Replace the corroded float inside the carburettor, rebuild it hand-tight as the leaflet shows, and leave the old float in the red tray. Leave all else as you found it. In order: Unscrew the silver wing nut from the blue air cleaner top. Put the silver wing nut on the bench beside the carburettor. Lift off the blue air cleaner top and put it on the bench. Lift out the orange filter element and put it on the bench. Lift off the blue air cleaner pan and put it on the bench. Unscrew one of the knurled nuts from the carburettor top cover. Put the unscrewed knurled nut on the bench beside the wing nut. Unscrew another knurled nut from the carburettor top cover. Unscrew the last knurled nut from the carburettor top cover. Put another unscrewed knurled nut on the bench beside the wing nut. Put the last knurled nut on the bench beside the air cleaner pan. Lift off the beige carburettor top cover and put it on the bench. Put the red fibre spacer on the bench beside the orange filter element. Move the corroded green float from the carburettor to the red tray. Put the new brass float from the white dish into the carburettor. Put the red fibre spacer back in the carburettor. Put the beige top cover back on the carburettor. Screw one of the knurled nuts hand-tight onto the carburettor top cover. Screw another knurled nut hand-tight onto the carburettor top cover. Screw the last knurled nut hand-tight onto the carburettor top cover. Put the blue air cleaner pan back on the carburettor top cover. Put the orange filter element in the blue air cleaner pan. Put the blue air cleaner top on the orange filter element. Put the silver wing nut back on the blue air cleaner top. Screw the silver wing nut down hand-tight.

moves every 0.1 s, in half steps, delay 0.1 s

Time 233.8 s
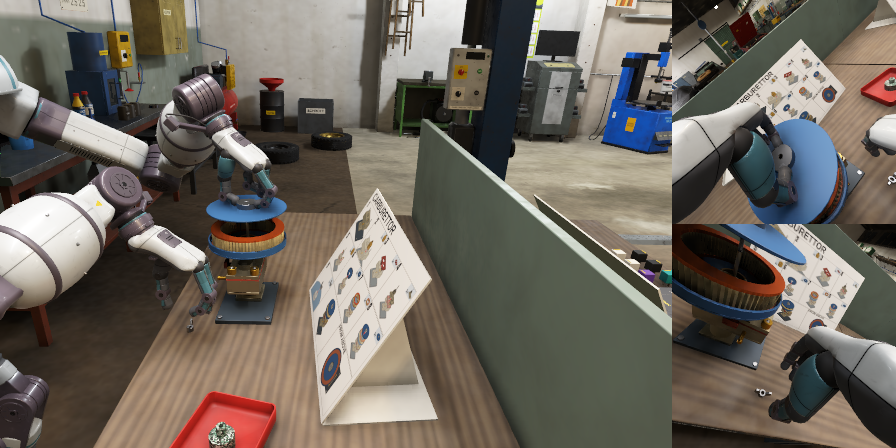C522 R431623446500600500598500480057t521513655i528605657m506577645e368586342 L455585484502600499405502532021t524471634i525415635m509444579e377592576

Rm502492468
Rm500499488
Rm500500496
Rm500500498
hold
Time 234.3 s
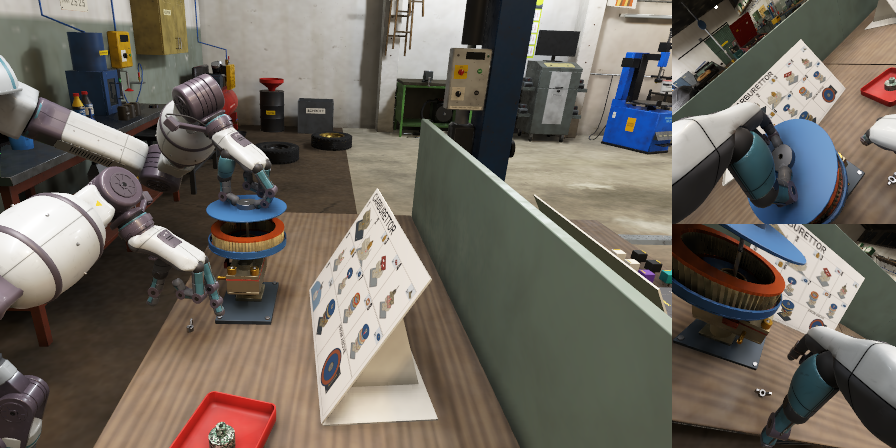C522 R431623446500600500598500480085t521487652i522629653m509555593e368586342 L455585484502600499405502532021t524471634i525415635m509444579e377592576

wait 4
R502500500t500505501i499493501 L498500498
R502500498t500509501i499489501 L496502498502500500500
R502502498t500511501i500488501 L496506500
R502504498t500510500i500490500 L498506500
R502508500t500510500i500490500 L500510500
R500508500t500510500i500490500 L500514500
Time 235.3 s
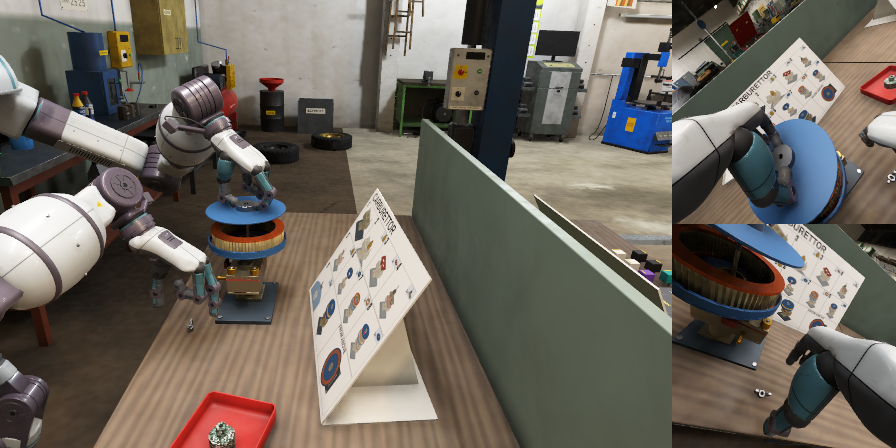C522 R431623445500600500598500480065t522499653i522615654m509555593e368586342 L454586484502600500405502532021t524471634i525415635m509444579e377593576

R500508500t500511500i500490500 L500522500
R500508500t500511500i500490500 L498530500
R500510500t500511500i500490500 L498534500
R500512500t500510500i501489500 L498534500
R500510500t500510500i501489500 L498520500
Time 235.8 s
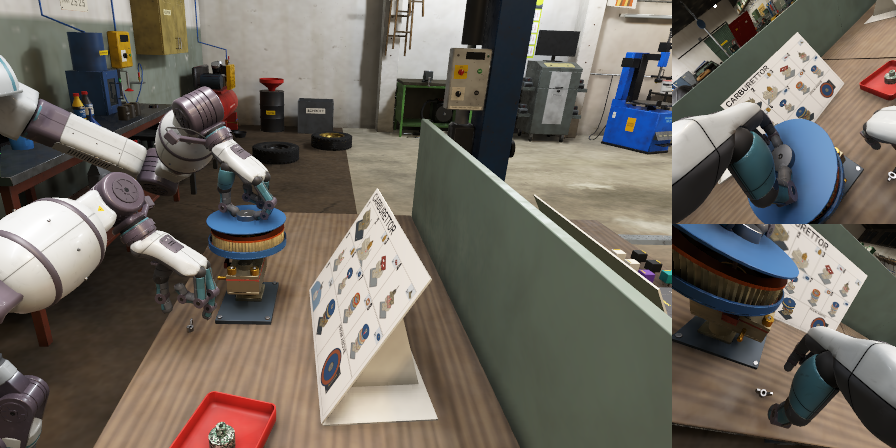C522 R432625445500600500598500480040t522516653i521598654m509555593e367587342 L454593484502600500405501532021t524471634i525415635m509444579e374596576

R500508500t500509500i500496500
R500508500t500508500i500496500
R498508500t500503500
R498508500t500499500i500501500
R498508500t501506499i501494499m500500499
